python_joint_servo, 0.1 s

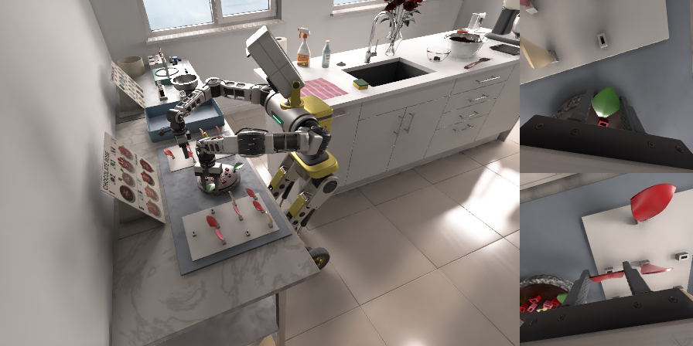R joints 97 43 -101 83 -84 85 -140, 514 -246 85, -1 0 -100, -1 -100 0, 58. L joints 111 11 -122 90 105 -69 131, 463 47 65, 9 12 -99, 86 -51 2, 44. Torso joints 321. Base. Camera 569 965 895, -27 -71 -65, -92 39 -5
right.servo_j([1.697, 0.749, -1.771, 1.445, -1.464, 1.476, -2.450])
right.gripper.move(0.058)
left.servo_j([1.934, 0.184, -2.124, 1.573, 1.831, -1.197, 2.287])
left.gripper.move(0.044)
torso.move(0.321)
base.move(0.000, 0.000, 0.000)

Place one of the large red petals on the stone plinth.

right.servo_j([1.697, 0.750, -1.770, 1.446, -1.464, 1.477, -2.451])
right.gripper.move(0.054)
left.servo_j([1.943, 0.159, -2.131, 1.579, 1.817, -1.202, 2.313])
left.gripper.move(0.041)
